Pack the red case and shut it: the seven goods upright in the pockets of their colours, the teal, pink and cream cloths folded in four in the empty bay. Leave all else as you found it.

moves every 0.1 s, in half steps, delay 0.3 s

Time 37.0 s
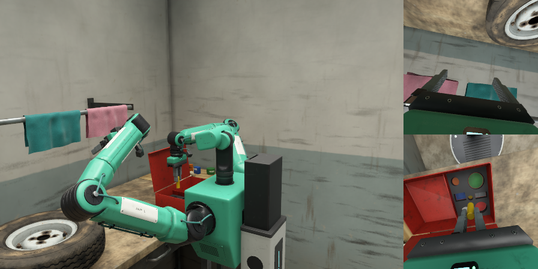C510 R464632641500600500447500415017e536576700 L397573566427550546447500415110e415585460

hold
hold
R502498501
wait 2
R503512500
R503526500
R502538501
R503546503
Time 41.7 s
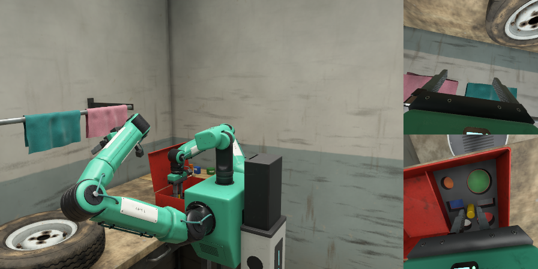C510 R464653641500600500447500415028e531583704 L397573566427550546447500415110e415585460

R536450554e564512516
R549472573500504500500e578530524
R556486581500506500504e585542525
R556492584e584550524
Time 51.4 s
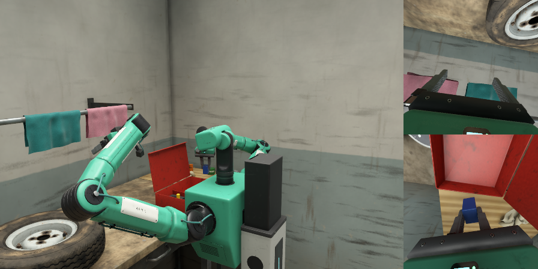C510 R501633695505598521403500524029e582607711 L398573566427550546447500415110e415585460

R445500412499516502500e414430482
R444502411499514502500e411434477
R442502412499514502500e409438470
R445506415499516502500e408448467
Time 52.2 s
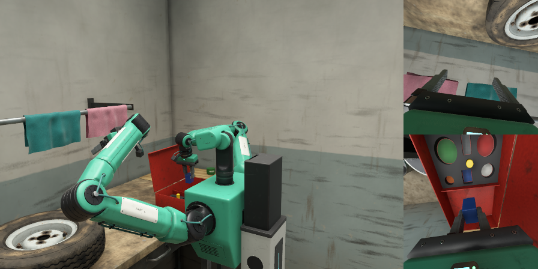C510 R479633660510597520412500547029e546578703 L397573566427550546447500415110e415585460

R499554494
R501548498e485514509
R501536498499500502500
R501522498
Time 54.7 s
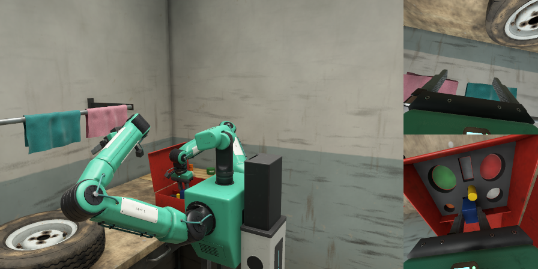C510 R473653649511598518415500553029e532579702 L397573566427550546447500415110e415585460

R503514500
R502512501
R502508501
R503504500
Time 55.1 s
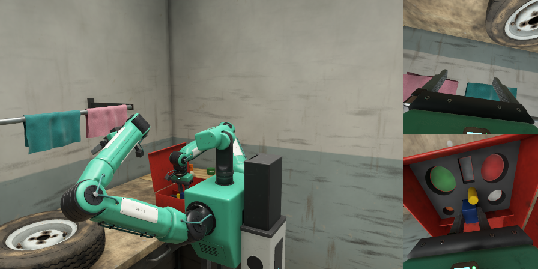C510 R473656649511598518415500553029e531581703 L397573566427550546447500415110e415585460

R503502500
hold
hold
R503502500500500500510
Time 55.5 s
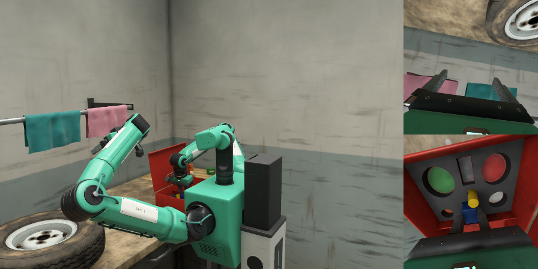C510 R473658649511598518415500553029e530581703 L397573566427550546447500415110e415585460

hold
hold
hold
hold
hold
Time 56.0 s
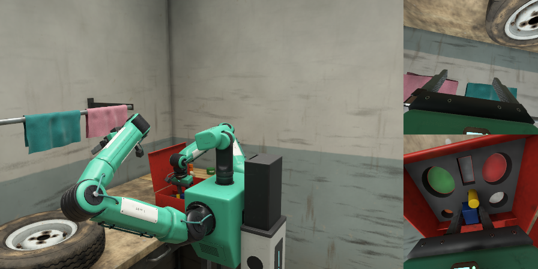C510 R473659649511598518415500553039e530582703 L397573566427550546447500415110e415585460

R501480498499500502500e508490493
R500458497497500503500
R499438494495500503500
R500428497493502505500
R507432508492508507500
R516444521492514507500e555500506
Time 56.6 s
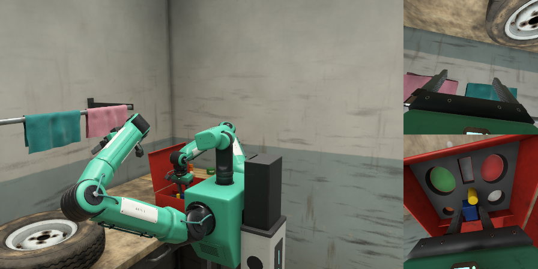C510 R472654649510598517415500553039e532580702 L397573566427550546447500415110e415585460

R525464533494522508500
R531480541494528511500
R536488547494532511500
R538490551494534508500
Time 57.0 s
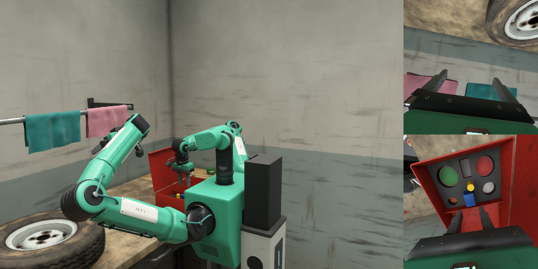C510 R474640651507599511418499558039e542579703 L397573566427550546447500415110e415585460

R537490550494534508500e574540513
R537490550494532511500e574544511
R537488550494532511500e572548509
R537490550494532508500
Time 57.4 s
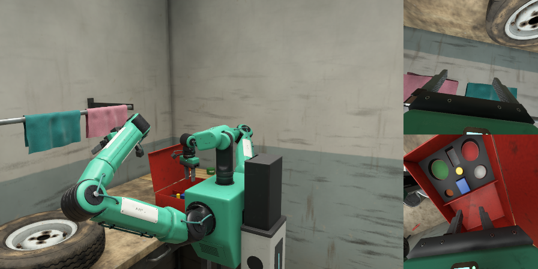C510 R481637661501600505434497575039e559586708 L398573566427550546447500415110e415585460

R537490550495532509500
R535490552494532511500
R537492550494532511500
R538494549497532510500
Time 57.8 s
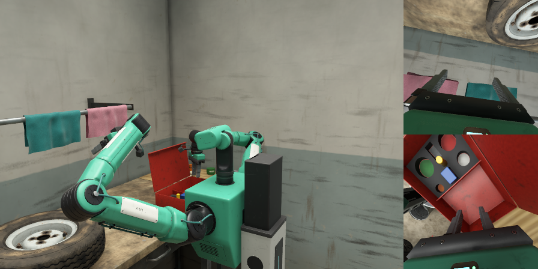C510 R487635671495600500452498588039e575597710 L398573566427550546447500415110e415585460

R539496550501532511500
R541498551503532513500
R543500552504532514500
R544500551504532514500
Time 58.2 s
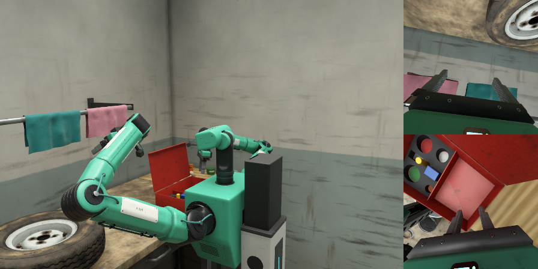C510 R496633684486599498479499598039e588611710 L398573566427550546447500415110e415585460

R544502551504532514500
R542502550504530514500
R544500551503530513500
R544500551503532513500
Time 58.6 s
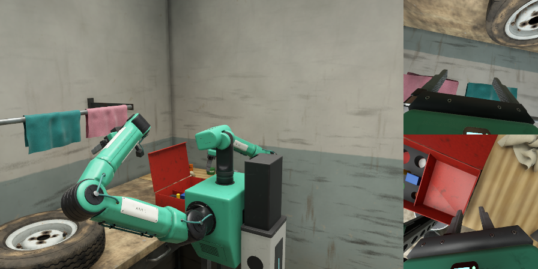C510 R505634696475597504503497600039e598627708 L398573566427550546447500415110e415585460

R544500551506532512500e529544477
R544500551506532512500e531538474
R544500551504532514500e531532471
R544500551504532514500
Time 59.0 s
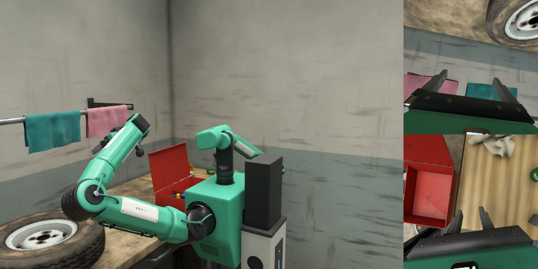C510 R514634707467594513527496596039e605641704 L398573566427550546447500415110e415585460

R547502550504532514500
R547504550504530514500e532528467
R551508551507528511500e541516459
R554512551509526508500
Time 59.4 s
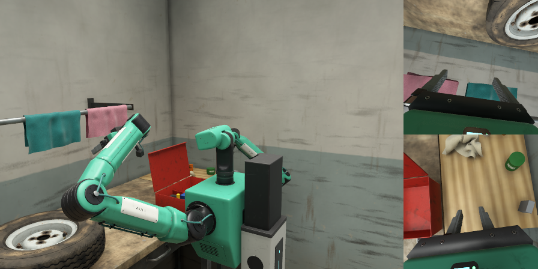C510 R522635718463590523547497588039e612649698 L398573566427550546447500415110e415585460

R555514550512526507500
R555516550512526507500
R556516548509524508500e515532469
R556516548509524508500e514532470
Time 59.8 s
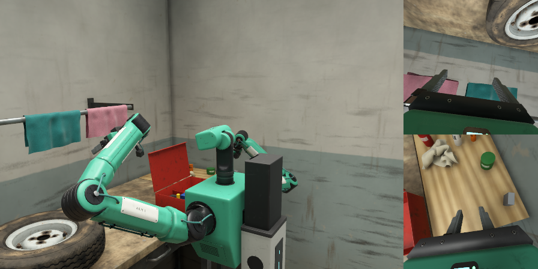C510 R535637731461585536567500574039e619654689 L398573566427550546447500415110e415585460

R555516547509524508500e515528469
R553514546509524508500e514524470
R542510537509520505500e510518478
R530508524506514502500e507514485
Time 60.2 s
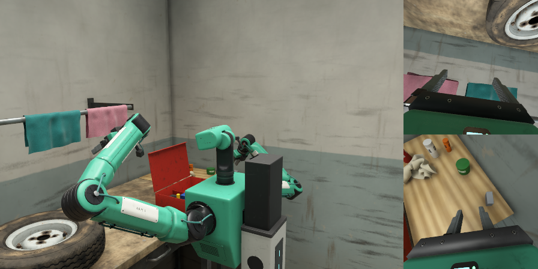C510 R547641742464579549580499560039e624662682 L398573566427550546447500415110e415585460

R515504510503508503500
hold
R501496498
hold
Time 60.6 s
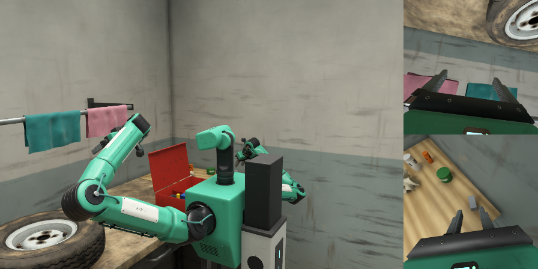C510 R556644751469575558588500547039e626666677 L398573566427550546447500415110e415585460

hold
hold
hold
hold
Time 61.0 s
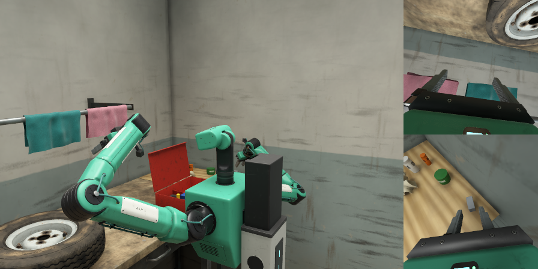C510 R556644751469575559589500546039e626666676 L398573566427550546447500415110e415585460

R499498494
hold
R500496497
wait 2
R495514509500496500500
R488532521500494500497
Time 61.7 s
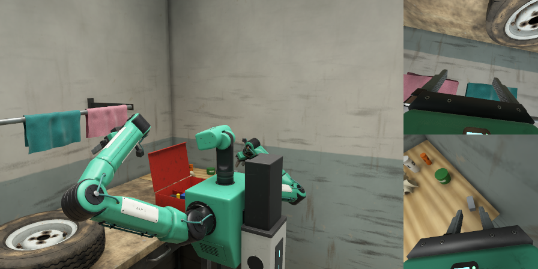C510 R556644751469575559589500546039e626666676 L398573566427550546447500415110e415585460

R481544531500494500500
R481548533502494501500e498506499
R483544527e496512499
R489534520
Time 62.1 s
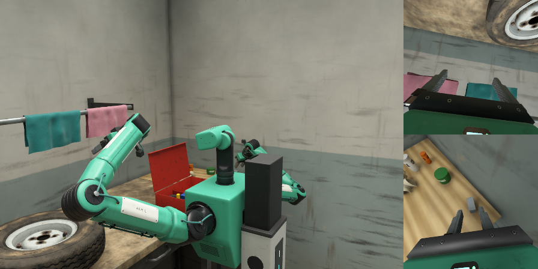C510 R555647754468575558588500548036e627666676 L398573566427550546447500415110e415585460

R493524512
R496516505
R499506502
hold
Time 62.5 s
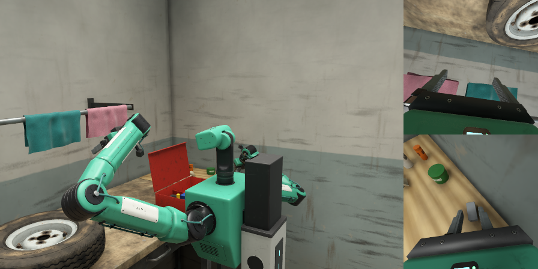C510 R551657760466574558586500551036e626667676 L398573566427550546447500415110e415585460

hold
hold
R500496497501500498497
hold
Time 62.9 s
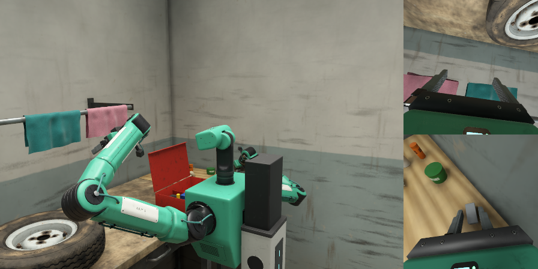C510 R550660761466574558586500551036e627667675 L398573566427550546447500415110e415585460

R500498497500500500497
hold
R501498498500500500497
hold
R501496498500500500497
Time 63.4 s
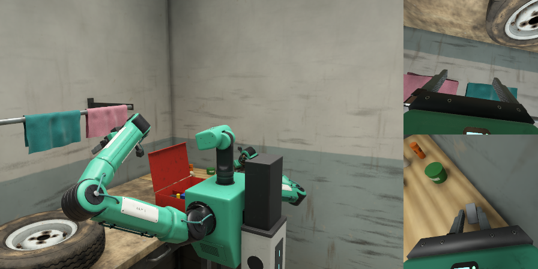C510 R550660761467574558586499551030e627667675 L398573566427550546447500415110e415585460

hold
R500498497500500500497
hold
R500498497500500500497
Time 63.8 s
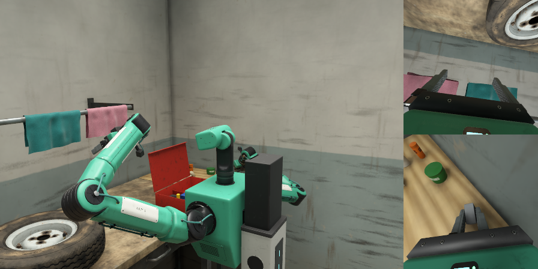C510 R550660761467574558586499551024e627667676 L398573566427550546447500415110e415585460

hold
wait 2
R501482493500498500500
R498466486500496500500
R492448478502494501500e493490515
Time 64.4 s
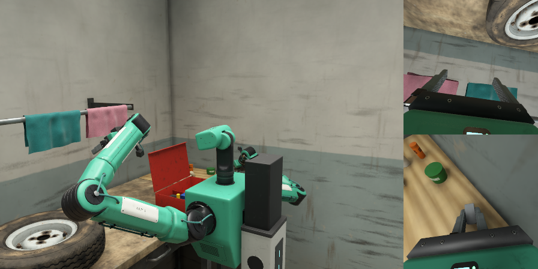C510 R550659761467575558586499551022e627667676 L398573566427550546447500415110e415585460

R487438472502492501500e488490521
R479446465500482500500e489492520
R473460460500470500500e490494515
R468466456500466500500e493496512
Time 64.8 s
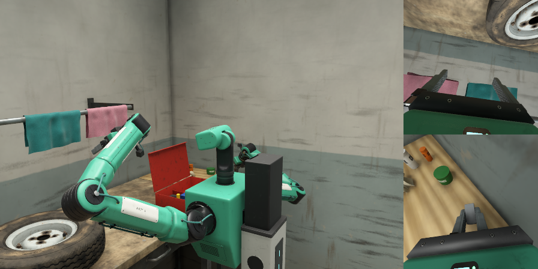C510 R549653759465574557585500553022e626665677 L398573566427550546447500415110e415585460

R465470454500464500500e493492512
R464472453500464500500e492494514
R465472451499466502500e492492514
R465470451499466502500e489492517
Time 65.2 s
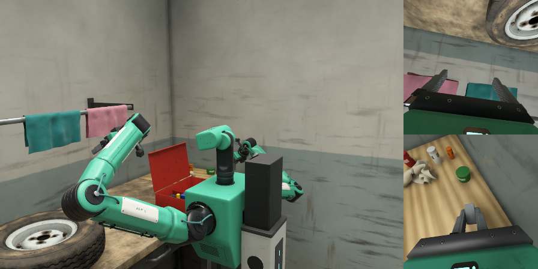C510 R543643749453574548571499570022e624664681 L398573566427550546447500415110e415585460

R465470451500464500500e486492520
R466474450500464500500
R465476448500464500500
R463480444500466500500
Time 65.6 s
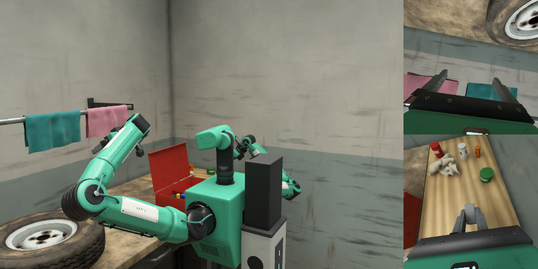C510 R536638740443574535553500585022e622662684 L398573566427550546447500415110e415585460

R458484438500466500500e488488518
R455490435499464502500e485490519
R452494433499464502500e485486519
R452496433500466500500
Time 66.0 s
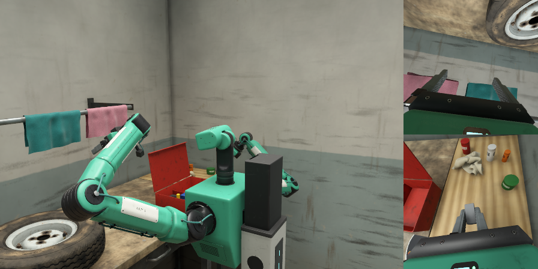C510 R528633729436575519528499596022e620659688 L398573566427550546447500415110e415585460

R453496431500466500500
R453496431499464502500
R453494431499464502500
R454494432500464500500e479474526
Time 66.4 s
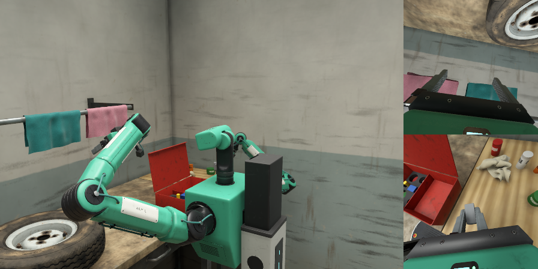C510 R517632715433575502502500600022e617656692 L398573566427550546447500415110e415585460

R454496432500464500500
R456496431499466502500
R456496431499466502500
R454496430500466500500
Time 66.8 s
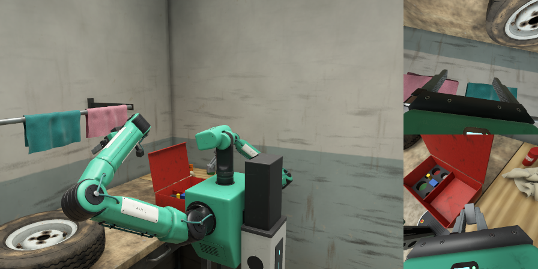C510 R506632698436575481472500596022e613650696 L398573566427550546447500415110e415585460

R451496427500468500500
R448498422499474502500
R444498419500478503500
R443498415502480501500
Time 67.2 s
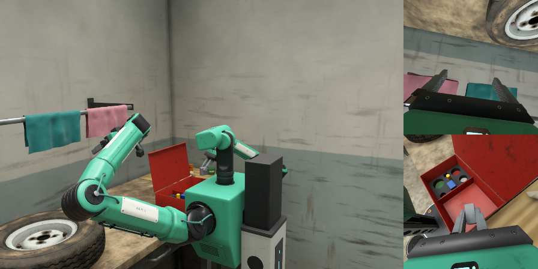C510 R495632683443575465448500585022e607641702 L398573566427550546447500415110e415585460

R443498415500480500500e435434530
R443500415499480502500e427428523
R443498418499480502500e424428521
R443498418499480502500e412428516
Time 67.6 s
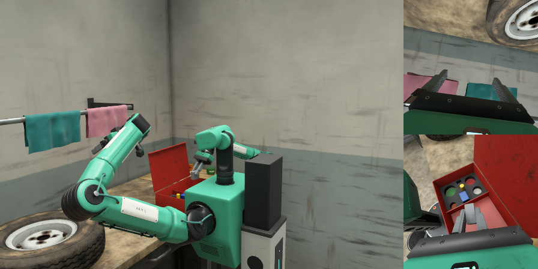C510 R483632665450575456434500575022e596628709 L398573566427550546447500415110e415585460

R443500418500480500500e405432513
R443500418502480501500e398438508
R445504422500480503500e401446502
R458518440499486502500
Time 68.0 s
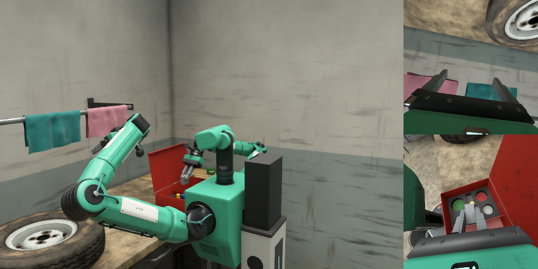C510 R472632649456574449424500565022e579612714 L398573566427550546447500415110e415585460

R475534461499492502500
R489544481499496502500
R499548494
R501548498
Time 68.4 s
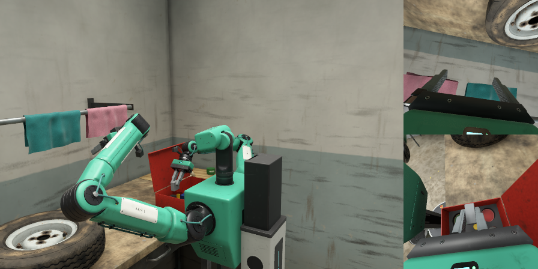C510 R460635633464575444416500554022e559601714 L397573566427550546447500415110e415585460

R501546498
R501536498e496504502
R500524500e497498500
R501510498e496504502
